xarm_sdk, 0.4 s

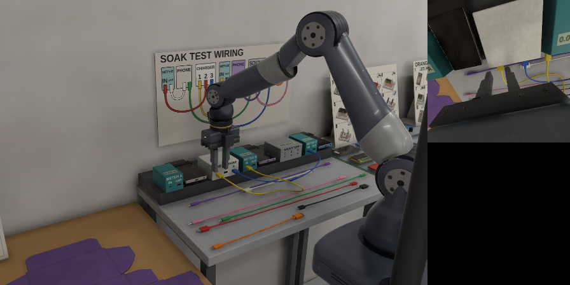R 544 172 93, 0 0 -100, 7 -100 0, 29. Base. Camera -379 798 591, 78 -51 -35, -54 -84 1
arm.set_servo_cartesian([544.2, 171.9, 93.3, 179.9, -0.2, 3.8])
arm.set_gripper_position(228)
base.move(0.0, 0.0, 0.0)

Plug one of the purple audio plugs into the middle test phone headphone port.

arm.set_servo_cartesian([535.5, 206.4, 110.1, 179.8, -0.1, 31.6])
arm.set_gripper_position(309)
base.move(0.1, 0.0, 0.0)
